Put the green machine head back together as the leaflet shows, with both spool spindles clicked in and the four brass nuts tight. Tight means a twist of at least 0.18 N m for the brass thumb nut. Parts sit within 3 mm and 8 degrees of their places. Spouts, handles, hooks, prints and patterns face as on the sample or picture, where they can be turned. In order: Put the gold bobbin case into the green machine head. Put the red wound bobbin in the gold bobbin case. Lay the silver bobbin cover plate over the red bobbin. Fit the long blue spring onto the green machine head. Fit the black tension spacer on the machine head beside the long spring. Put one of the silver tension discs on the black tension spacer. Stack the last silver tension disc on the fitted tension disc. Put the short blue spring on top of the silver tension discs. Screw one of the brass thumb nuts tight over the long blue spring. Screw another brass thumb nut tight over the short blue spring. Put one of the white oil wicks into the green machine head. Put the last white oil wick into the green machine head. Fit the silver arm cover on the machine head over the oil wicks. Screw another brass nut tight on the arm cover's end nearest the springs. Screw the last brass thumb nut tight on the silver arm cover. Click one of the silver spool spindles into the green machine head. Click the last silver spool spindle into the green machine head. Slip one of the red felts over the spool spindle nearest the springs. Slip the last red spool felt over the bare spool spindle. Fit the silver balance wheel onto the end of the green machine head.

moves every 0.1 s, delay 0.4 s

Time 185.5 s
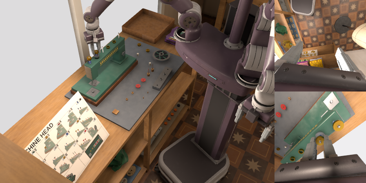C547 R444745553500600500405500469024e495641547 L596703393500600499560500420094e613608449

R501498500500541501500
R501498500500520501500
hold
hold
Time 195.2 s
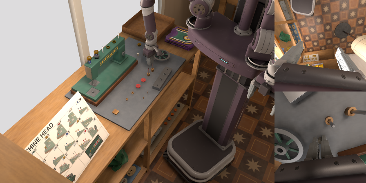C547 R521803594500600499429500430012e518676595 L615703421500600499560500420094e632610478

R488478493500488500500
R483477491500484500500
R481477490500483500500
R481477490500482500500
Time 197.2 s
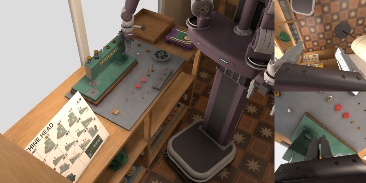C547 R486758577499600500529500404012e519639573 L614703421500600499560500420094e632610478

R475487497501482500500
R472491499500482500500
R472495501500483500500
R474498503500485501500
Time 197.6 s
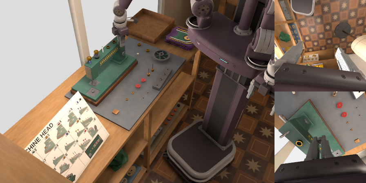C547 R476748573500600500554500416012e520636570 L614703421500600499560500420094e632610478

R480501503500488501500
R487503502500492501500
R494506501500496501500
R499508500
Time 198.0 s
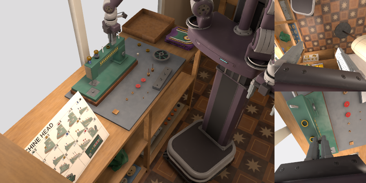C547 R464744572500600500575500434012e515639570 L614703421500600499560500420094e632609478

R501505500
hold
hold
hold
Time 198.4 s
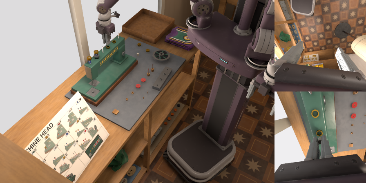C547 R457745573500600500583500444012e512645570 L614703421500600499560500420094e632609478

hold
R501499501
R502500502
R503501503
R503501504
R503500504500499499500
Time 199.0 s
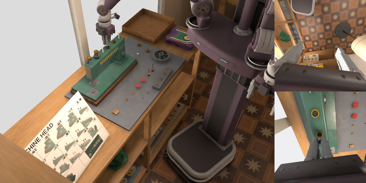C547 R457747573499600500583501445012e511646570 L614703421500600499560500420094e632610478

R504500503
R503501502
R502502501
R501503501
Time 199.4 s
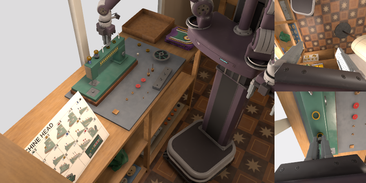C547 R457748574500600500583500445012e511646571 L614703421500600499560500420094e632610478

R501504501
R501504500
R502504500
R502504500
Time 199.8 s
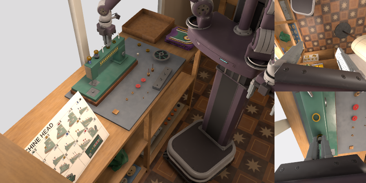C547 R458749575500600500584500445012e511646571 L614703421500600499560500420094e632610478

R501504500
R501503500
hold
hold
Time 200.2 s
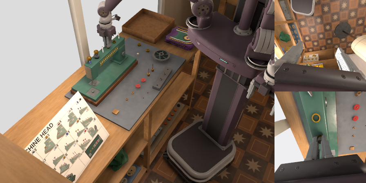C547 R458751575500600500584500445012e510648571 L614703421500600499560500420094e632609478

R501500500500500500513
R501499500
R501494500
R502488501
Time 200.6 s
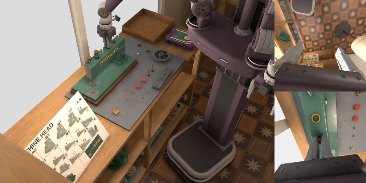C547 R458752575500600500584500445012e510649571 L614703421500600499560500420094e632609478

R506485502
R512484504500500500504
R522489507
R532495510
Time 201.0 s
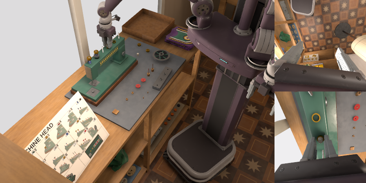C547 R458752575500600500584500445025e510648571 L614703421500600499560500420094e632610478

R542499513
R549500516
R550504520
R547511523
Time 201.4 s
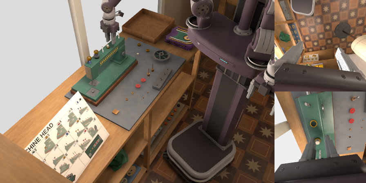C547 R463746577500600500584500445029e514641572 L614703421500600499560500420094e632609478

R539522526
R530532529500501500500
R519540530
R512544530
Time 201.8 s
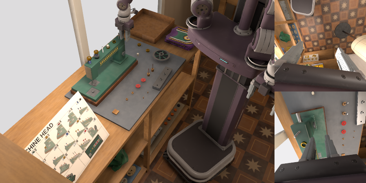C547 R485747585500600500584500445029e523633576 L615703421500600500560500420094e632610478

R508546530
R506545529
R507545529
R506543528
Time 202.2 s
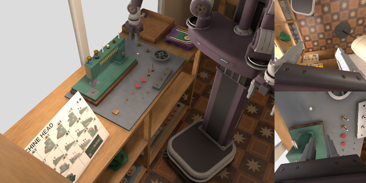C547 R497762597500600499583500445029e523639586 L615703421500600500560500420094e632610478

R505537524
R504530519
R503520513
R502512508
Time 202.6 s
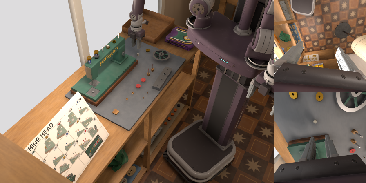C547 R499782609500600499583499445029e519656598 L614703421500600500560500420094e632610478

R501505504
hold
hold
hold
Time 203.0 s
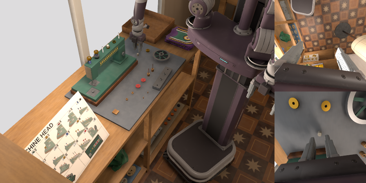C547 R501793616500600499583500445029e519669605 L614703422500600499560500420094e632610478

hold
hold
R500499499
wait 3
R501503500
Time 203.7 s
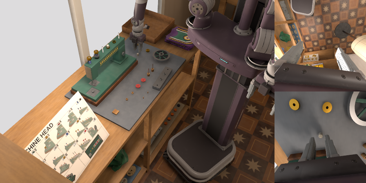C547 R501795618500600500583500445029e519671606 L614703421500600499560500420094e632610478

R502508500
R502513499
R502516499
R501514500
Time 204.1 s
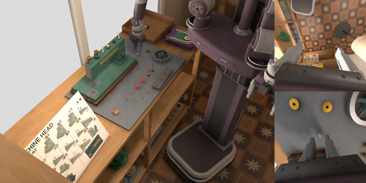C547 R501795617500600500583500445029e519671606 L614703421500600499560500420094e632610478

R500509500
R500504499
hold
hold
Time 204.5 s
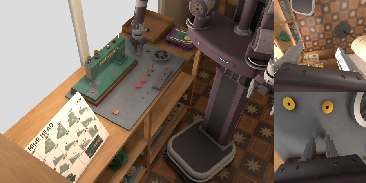C547 R501801617500600500583500445029e518676606 L614703421500600499560500420094e632610478

R501499500500500500472
R501499500
hold
hold
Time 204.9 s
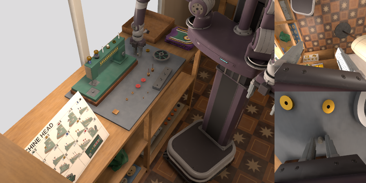C547 R501803617500600500583500445029e518679606 L614703421500600499560500420094e632609478

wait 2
R501494500
R501488499
R501479499
R500469498
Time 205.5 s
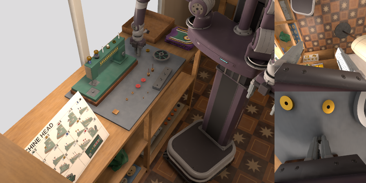C547 R501803617500600500583500445011e518679606 L614703421500600499560500420094e632610478

R498459495
R496453491500500499500
R494450485
R491451480
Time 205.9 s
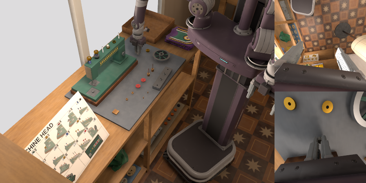C547 R501798617499600500583500445011e519674606 L614703421500600499560499420094e632610478

R487455474
R484459469
R481462465
R480465463
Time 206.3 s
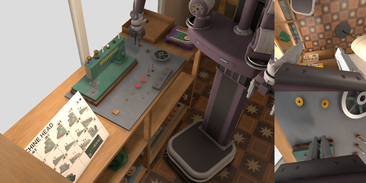C547 R499779614500600501583501445011e521656601 L615703421500600499560499420094e632610478

R480467463
R479468464
R476474470
R472480479
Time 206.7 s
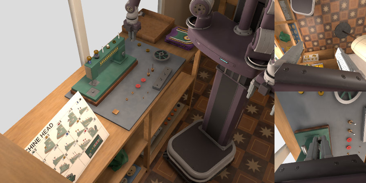C547 R492761601500600501583501445011e522641589 L615703421500600499560499420094e632609478

R467488491
R465494499
R471500503
R480504503
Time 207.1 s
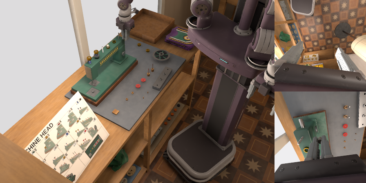C547 R482748587500600501583500445011e523634578 L615703421500600499560500420094e632609478

R490506502
R498507500
R501504500
hold
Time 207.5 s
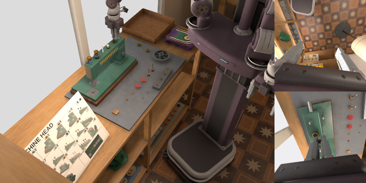C547 R468745585501600500583499445012e517639577 L614703421500600499560500420094e632609478

hold
hold
hold
hold
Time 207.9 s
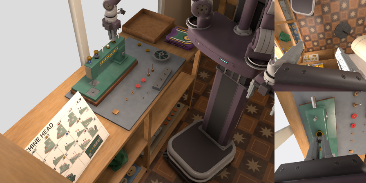C547 R465748585501600500583500445012e515642577 L614703421500600499560500420094e632610478

R502499500
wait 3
R502499501
R503500502
R503500503
R503500503
R503500503500499501500
R502500503
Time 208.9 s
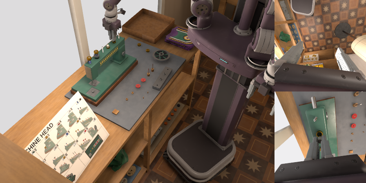C547 R465748585500600500583500445012e515642577 L614703421500600499560500420094e632610478

R502501502
R502502501
R502503500
R501504500
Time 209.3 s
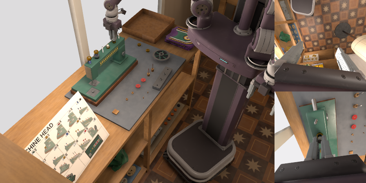C547 R466748586500600500583500445012e515642578 L614703421500600499560500420094e632610478

R501504500
R501504500
R501504500
R501504500
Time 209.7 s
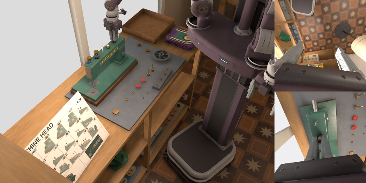C547 R466750587500600500584500445012e515643578 L614703421500600499560500420094e632610478

R501503500
hold
hold
R501500500500500500513
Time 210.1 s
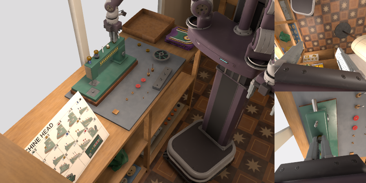C547 R466752587500600500584500445012e514644578 L614703421500600499560500420094e632609478

R502498500
R502494500
R502488500
R506483499
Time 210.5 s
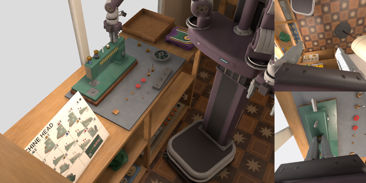C547 R466752587500600500584500445012e514645578 L615703421500600499560500420094e632609478

R511480496500500500538
R522485491
R533494486500499500500
R540506484
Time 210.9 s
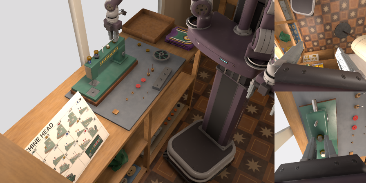C547 R466750587500600500584500445025e515643578 L614703421500600499560500420094e632610478

R544517483500499499500
R544526483500498499500
R543532485
R542533485499499500500
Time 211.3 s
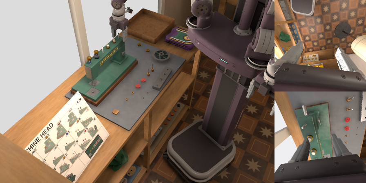C547 R477745582499600500584501446063e521635576 L614703421500600499560499420094e632610478

R541533485499498500500
R541534485
R542534485499499500500e487524491 Le500501500
R542533485e485528489
